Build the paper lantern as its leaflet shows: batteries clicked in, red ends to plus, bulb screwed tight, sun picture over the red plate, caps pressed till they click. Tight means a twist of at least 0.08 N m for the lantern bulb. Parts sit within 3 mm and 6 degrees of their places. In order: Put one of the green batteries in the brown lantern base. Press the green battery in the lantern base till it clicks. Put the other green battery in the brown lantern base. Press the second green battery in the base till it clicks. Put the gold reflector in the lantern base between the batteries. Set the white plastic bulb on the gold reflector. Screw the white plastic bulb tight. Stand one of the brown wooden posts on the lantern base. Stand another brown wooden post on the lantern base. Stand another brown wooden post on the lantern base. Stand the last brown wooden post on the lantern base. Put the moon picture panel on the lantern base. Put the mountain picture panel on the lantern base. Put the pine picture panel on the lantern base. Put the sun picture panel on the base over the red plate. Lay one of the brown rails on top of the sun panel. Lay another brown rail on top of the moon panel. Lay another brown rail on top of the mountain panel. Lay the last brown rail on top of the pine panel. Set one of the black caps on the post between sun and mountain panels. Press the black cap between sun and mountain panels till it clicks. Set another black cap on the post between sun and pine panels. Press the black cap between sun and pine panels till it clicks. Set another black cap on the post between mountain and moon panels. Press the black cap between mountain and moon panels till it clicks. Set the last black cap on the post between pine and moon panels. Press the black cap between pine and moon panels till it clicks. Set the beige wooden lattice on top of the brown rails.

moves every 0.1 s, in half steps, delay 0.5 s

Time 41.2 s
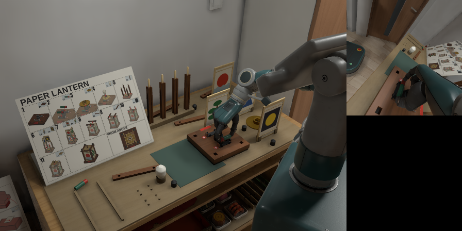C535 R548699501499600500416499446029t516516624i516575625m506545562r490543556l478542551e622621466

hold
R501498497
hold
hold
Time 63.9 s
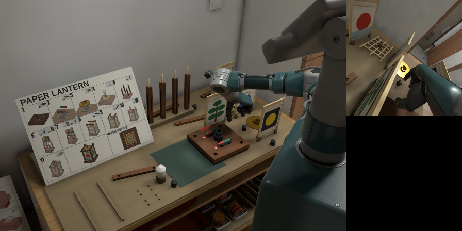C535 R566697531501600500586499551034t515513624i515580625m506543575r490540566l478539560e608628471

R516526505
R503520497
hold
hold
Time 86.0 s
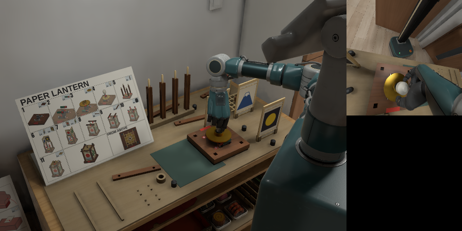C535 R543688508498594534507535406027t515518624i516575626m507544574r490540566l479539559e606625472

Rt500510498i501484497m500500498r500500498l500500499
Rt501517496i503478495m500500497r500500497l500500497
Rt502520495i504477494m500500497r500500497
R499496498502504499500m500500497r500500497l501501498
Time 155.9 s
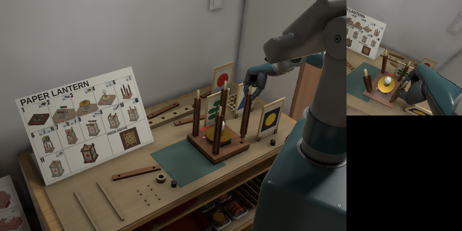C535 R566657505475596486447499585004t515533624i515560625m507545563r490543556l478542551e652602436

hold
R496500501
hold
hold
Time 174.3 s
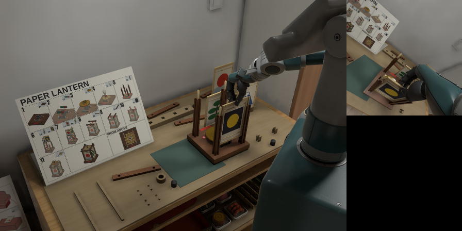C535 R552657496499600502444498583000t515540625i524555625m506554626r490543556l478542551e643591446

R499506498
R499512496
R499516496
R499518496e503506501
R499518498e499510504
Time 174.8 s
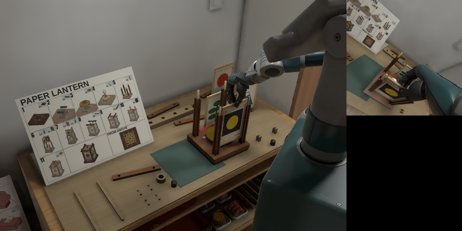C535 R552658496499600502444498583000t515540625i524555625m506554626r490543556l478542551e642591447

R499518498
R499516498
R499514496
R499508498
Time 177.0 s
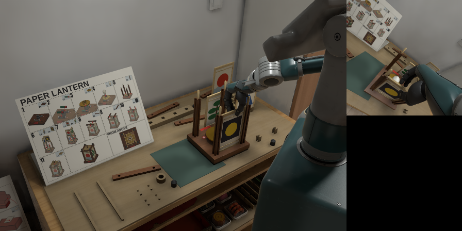C535 R552666496499600502444498583016t515531624i524563625m507563625r490541559l478540553e641593448

R497434497r500501501
R497440499r500501501
R497452499r500501501
R497466499
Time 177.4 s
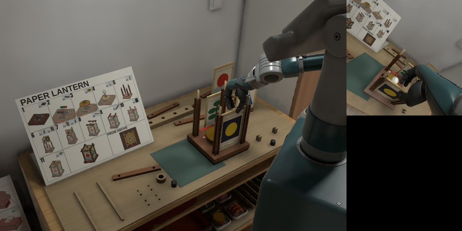C535 R552660496499600502444498583017t515531624i524563625m507563625r490539564l479539558e642591447

R499482498500502500500
hold
hold
hold
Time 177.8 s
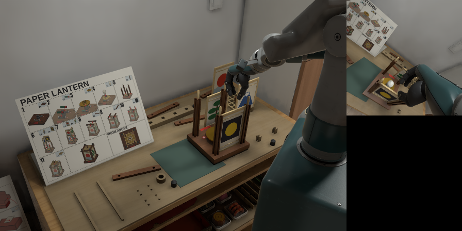C535 R552648496499600502444498583017t515531624i524563625m507563625r490540565l479539559e643590445

B500499500
B500494501
B501488501
B501481502
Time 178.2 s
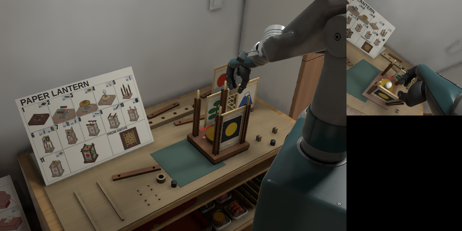C535 R552643496499600502445498584017t515531624i524563625m507563625r490540566l479539559e643590445

B501475503
R499500498 B501469504
B502464504
B502460504
B502457504
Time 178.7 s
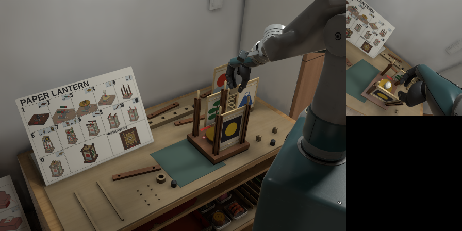C535 R552643498499600502445498583017t515531624i524563625m507563625r490540566l479539559e644590447

B503455505
B503454505
B502453505
B502453505
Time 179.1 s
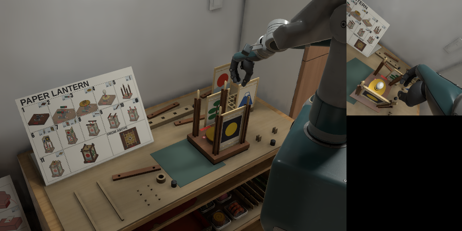C535 R557643509499600502444498583017t515531624i524563625m507563625r490540566l479539559e650590459

B502454505
B502456504
B502459504
B502463504
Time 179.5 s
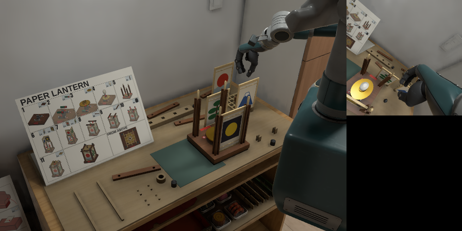C535 R564643526499600502443498582017t515531624i524563625m507563625r490540566l479539559e657590477

B502467504
B501472503
B501478503
B501484502
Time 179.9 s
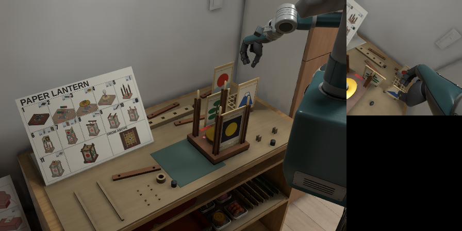C535 R572643543499600502442498581017t515531624i524563625m507563625r490540566l479539559e665590496

B501490501
hold
hold
R499502496t500498500i500502500m500501500
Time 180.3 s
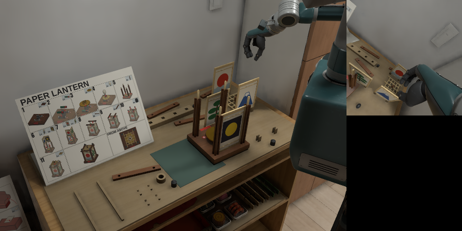C535 R577643556499600502441498581017t515531624i524563625m507563625r490540566l479539559e671590510

R497520497500502500500t500497500i500504500m500503500
R494544496500504500500i500503500
R491564492499506498500
R490574489499506498500
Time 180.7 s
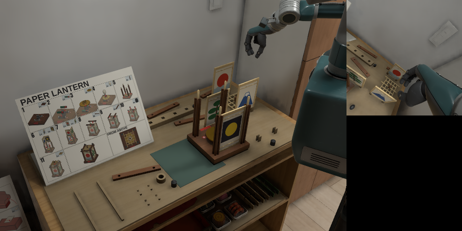C535 R578643561499600502440498580017t515531624i524563625m507563625r490540566l479539559e673590515

R490570489499504498500
R493558492499504498500
R496544495
R499532498
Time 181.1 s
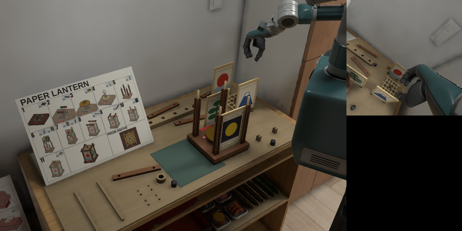C535 R577648560499600502442498581023t515528624i524566625m507566625r490540566l479539559e672590516

R501516497
hold
hold
hold
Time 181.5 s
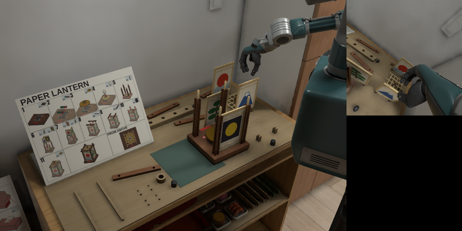C535 R575663558500600501445500583023t515528624i524566625m507566625r490540566l479539559e668593520

R499498498
hold
hold
R499498498
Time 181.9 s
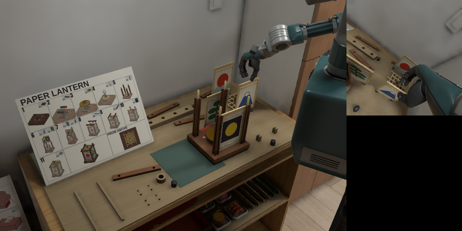C535 R576667558501600501445500583023t515528624i524566625m507566625r490540566l479539559e667593521

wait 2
R507512502501500502500
R515526506
R511530502
R504524499
R499514498
hold
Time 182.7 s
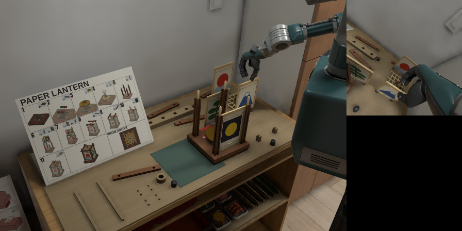C535 R576667559500600501445499583023t515528624i524566625m507566625r490540566l479539559e667593521

hold
hold
Rt500504500i500496500m500495500
hold
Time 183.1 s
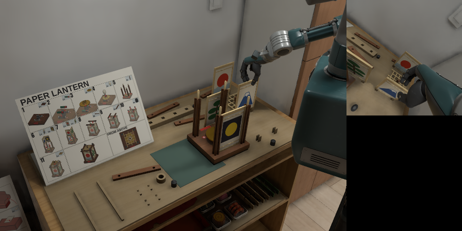C535 R578673560500600501445499583023t515528624i524566625m507566625r490540566l479539559e667593521

Ri500496500m500495500
Rt500503500i500496500m500494500
Ri500496500m500495500
Rt500503500i500496500m500494499
Rt500503500i500495500m500494499
Rt499503500i500495500m500495500
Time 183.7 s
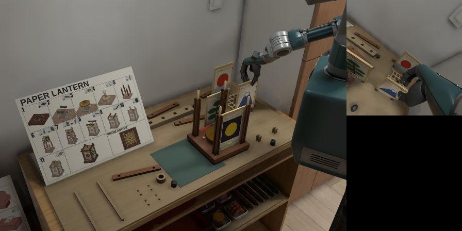C535 R578673560500600501445499583017t515531624i524563625m507563625r490540566l479539559e666594522

Rt499503500i500495500m500496500
Rt500499500i500495500m500501500
Rt501505498i499499499m499498498
Rt501511496i499498498m499495497r500500497l500501498
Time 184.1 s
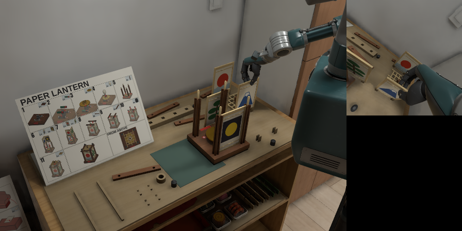C535 R578673560500600501445499583009t516534624i524558625m507556625r490540566l479539559e666594522

Rt501515495i498496497m499493497l501500497
Rt501513496r500500497l501500497
R499484496r500500497l501500497
R499458496500498500500
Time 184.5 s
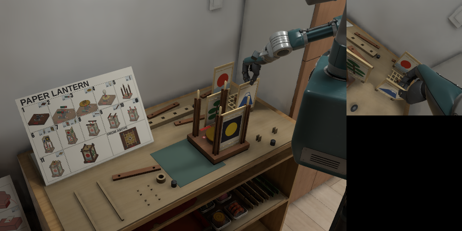C535 R577673560500600501445499583003t515535625i524553626m507553626r490540566l479539559e666593522

R497428491500488500500r500500497l500500498e520488478
R491402480500472500500r499500497l500500498
R486386471501458502500
R484382465501452502500t501511496r500501498l500501498
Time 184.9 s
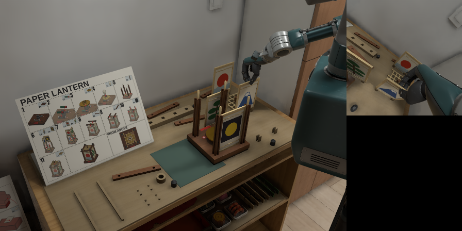C535 R578673560500600501445499583001t515537623i523553624m506552625r491540563l479539557e667594522

R483384457501446502500e518498479
R481390443501440502500e510516492
R479402431501436502500r499501499l500501499
R479416418501434502500
